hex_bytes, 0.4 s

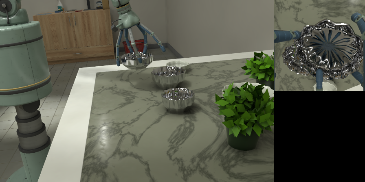R -2 289 1176, 27 96 8, 8 -10 99, 99, tips 0 -68 192, 102 -33 189, 45 62 191, -13 18 187, -102 -33 189. Camera 446, -3 36 93, 100 7 0

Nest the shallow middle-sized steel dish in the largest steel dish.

3A18849598AA7CCA4A88D8008008008008008007F380C809800800800800800800
